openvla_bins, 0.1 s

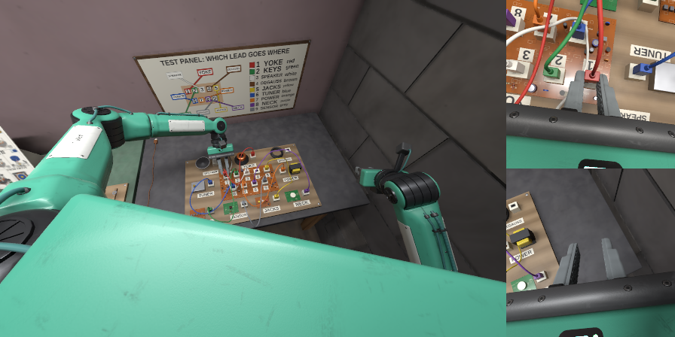R 386 7 585, 14 -21 97, 99 3 -14, 30. L -132 13 788, 12 93 35, -98 17 -11, 17. Base. Camera 737, 0 -53 -85

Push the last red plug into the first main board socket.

128 128 128 128 128 128 69 128 129 130 128 128 128 0 128 128 128
